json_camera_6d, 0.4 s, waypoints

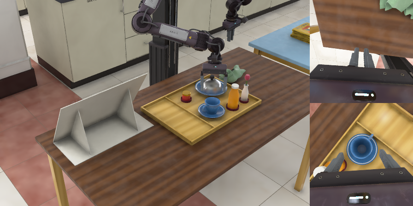R 276 -65 1764, -4 99 9, -99 -5 10, 94. L 447 -382 2208, 5 79 61, -75 43 -50, 12. Base. Camera 1062, -1 -83 -56
{"right": {"position": [0.276, -0.065, 1.764], "rotation": [-0.101, 0.090, -0.991, -0.994, -0.054, 0.097], "gripper": 0.094}, "left": {"position": [0.447, -0.382, 2.208], "rotation": [0.659, 0.434, -0.614, -0.750, 0.434, -0.498], "gripper": 0.012}, "base": [0.000, 0.000, 0.000]}

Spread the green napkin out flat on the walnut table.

{"right": {"position": [0.277, -0.077, 1.760], "rotation": [-0.101, 0.089, -0.991, -0.994, -0.057, 0.096], "gripper": 0.094}, "left": {"position": [0.447, -0.382, 2.207], "rotation": [0.659, 0.434, -0.614, -0.750, 0.434, -0.499], "gripper": 0.012}, "base": [0.000, 0.000, 0.000]}
